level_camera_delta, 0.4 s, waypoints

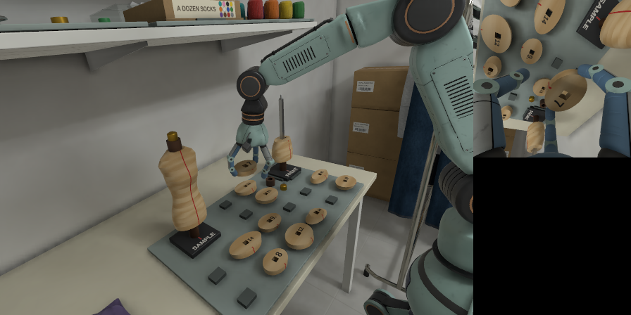R 9 341 660, -10 99 9, -73 -13 67, 85, tips 0 -46 147, 47 23 147, -47 23 147. Base. Camera 569, -4 41 91, 99 10 0

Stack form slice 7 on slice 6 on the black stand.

R556426621508498509485t500500500i489498500m511498500 B500500500
